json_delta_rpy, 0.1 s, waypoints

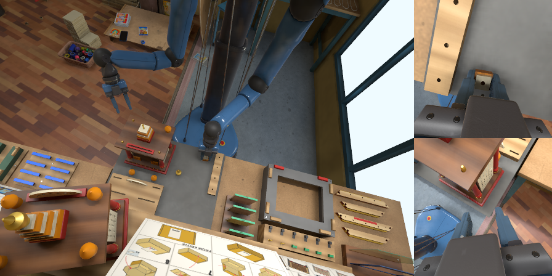R 408 -403 986, 44 37 -82, 64 -77 0, 44. L 467 23 810, 20 3 -98, 14 -99 0, 30. Base. Camera 887 -8 1822, -47 1 -89, -22 97 13

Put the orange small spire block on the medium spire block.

{"right": {"position": {"x": -0.2, "y": -0.3, "z": 0.7}, "rotation": {"roll": -0.2, "pitch": 0.1, "yaw": -0.1}}, "left": {"position": {"x": 0.2, "y": -0.9, "z": 0.1}, "rotation": {"roll": -0.1, "pitch": -0.1, "yaw": -0.4}, "grip": 0.00}, "base": {"forward": -0.4, "left": 0.3, "turn_left": 0.0}}
